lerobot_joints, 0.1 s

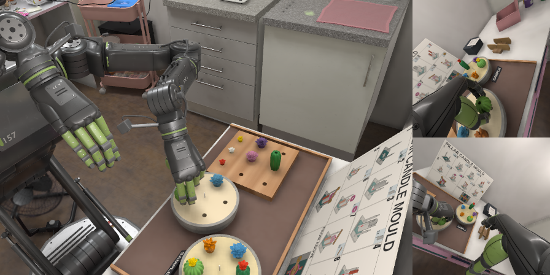R joints 122 20 -82 103 -93 98 -97, 427 -7 312, 0 0 -100, 100 0 0, 96, tips 15 -12 123, 21 106 124, 4 106 125, -13 107 122, -28 104 102. L joints 80 46 -74 110 67 -70 35, 508 124 101, -1 -1 -100, -87 49 0, 35, tips 14 -22 124, 24 -71 125, 6 -72 125, -10 -43 56, -22 -42 51. Torso joints 370. Camera 903 -239 738, -49 57 -66, 79 61 -6
{"right_j1.pos": 122.2, "right_j2.pos": 19.8, "right_j3.pos": -81.5, "right_j4.pos": 102.8, "right_j5.pos": -93.0, "right_j6.pos": 97.7, "right_j7.pos": -97.5, "right_grip.pos": 100, "right_thumb_x.pos": 14.9, "right_thumb_y.pos": -12.0, "right_thumb_z.pos": 123.1, "right_index_x.pos": 21.1, "right_index_y.pos": 105.6, "right_index_z.pos": 124.2, "right_middle_x.pos": 3.9, "right_middle_y.pos": 106.3, "right_middle_z.pos": 125.3, "right_ring_x.pos": -12.5, "right_ring_y.pos": 106.7, "right_ring_z.pos": 121.6, "right_little_x.pos": -28.2, "right_little_y.pos": 104.4, "right_little_z.pos": 102.2, "left_j1.pos": 80.0, "left_j2.pos": 46.1, "left_j3.pos": -73.5, "left_j4.pos": 109.5, "left_j5.pos": 66.7, "left_j6.pos": -69.6, "left_j7.pos": 34.6, "left_grip.pos": 36, "left_thumb_x.pos": 14.4, "left_thumb_y.pos": -21.6, "left_thumb_z.pos": 124.2, "left_index_x.pos": 23.7, "left_index_y.pos": -70.8, "left_index_z.pos": 125.4, "left_middle_x.pos": 6.5, "left_middle_y.pos": -72.0, "left_middle_z.pos": 125.1, "left_ring_x.pos": -10.0, "left_ring_y.pos": -42.6, "left_ring_z.pos": 55.7, "left_little_x.pos": -21.9, "left_little_y.pos": -42.0, "left_little_z.pos": 50.7, "t1.pos": 370.3}

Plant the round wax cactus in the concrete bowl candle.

{"right_j1.pos": 122.2, "right_j2.pos": 19.8, "right_j3.pos": -81.5, "right_j4.pos": 102.8, "right_j5.pos": -92.9, "right_j6.pos": 97.7, "right_j7.pos": -97.5, "right_grip.pos": 100, "right_thumb_x.pos": 14.9, "right_thumb_y.pos": -12.0, "right_thumb_z.pos": 123.1, "right_index_x.pos": 21.1, "right_index_y.pos": 105.6, "right_index_z.pos": 124.3, "right_middle_x.pos": 3.9, "right_middle_y.pos": 106.3, "right_middle_z.pos": 125.3, "right_ring_x.pos": -12.6, "right_ring_y.pos": 106.7, "right_ring_z.pos": 121.6, "right_little_x.pos": -28.2, "right_little_y.pos": 104.3, "right_little_z.pos": 102.2, "left_j1.pos": 78.9, "left_j2.pos": 46.3, "left_j3.pos": -73.9, "left_j4.pos": 109.8, "left_j5.pos": 65.5, "left_j6.pos": -68.7, "left_j7.pos": 34.9, "left_grip.pos": 21, "left_thumb_x.pos": 15.8, "left_thumb_y.pos": -41.3, "left_thumb_z.pos": 119.3, "left_index_x.pos": 22.4, "left_index_y.pos": -60.9, "left_index_z.pos": 123.4, "left_middle_x.pos": 6.2, "left_middle_y.pos": -63.6, "left_middle_z.pos": 122.6, "left_ring_x.pos": -10.0, "left_ring_y.pos": -42.5, "left_ring_z.pos": 55.9, "left_little_x.pos": -21.2, "left_little_y.pos": -41.2, "left_little_z.pos": 51.4, "t1.pos": 370.3}
